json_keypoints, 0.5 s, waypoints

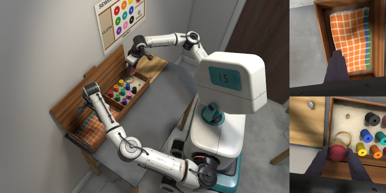R 577 -296 128, 25 -6 -97, 24 97 0, 49. L 591 95 131, 0 0 -100, 97 -24 0, 0. Base. Camera 200 529 1107, 19 -55 -81, -94 -34 1
{"right": {"points": [547.6, -288.7, 244.4, 569.1, -329.4, 128.3, 585.4, -262.7, 128.3]}, "left": {"points": [591.3, 94.7, 251.3, 600.9, 92.4, 131.3, 581.5, 97.1, 131.3]}, "base": [0.0, 0.0, 0.000]}

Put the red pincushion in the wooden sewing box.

{"right": {"points": [557.9, -274.2, 209.3, 580.0, -312.6, 93.2, 595.4, -249.3, 93.5]}, "left": {"points": [590.7, 94.7, 251.2, 600.2, 92.3, 131.2, 580.8, 97.0, 131.3]}}
